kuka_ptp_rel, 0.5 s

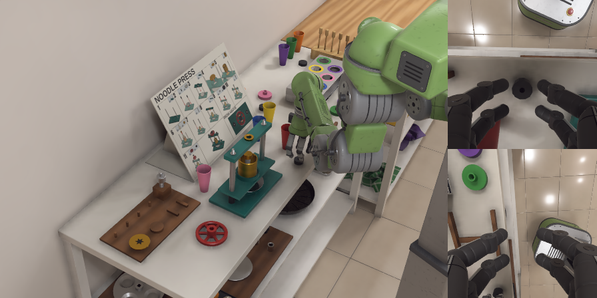R joints 16 -13 65 60 57 -145 -156, 479 -310 151, 0 0 -100, -95 -32 1, 34, tips 18 -25 147, 18 25 147, -18 25 147, -18 -25 147. L joints -32 10 28 60 138 122 100, 481 -52 49, 0 0 -100, -34 94 0, 34, tips 19 25 147, 18 -25 147, -18 -25 147, -18 25 146. Torso joints 780. Base. Camera -518 1063 1216, 61 -49 -62, -62 -79 1

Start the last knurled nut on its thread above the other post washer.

R: GRIP(34.5)
L: PTP_REL {A1 0.06, A2 2.07, A3 -4.75, A4 -2.06, A5 3.99, A6 -7.14, A7 3.92}
L: GRIP(34.2)
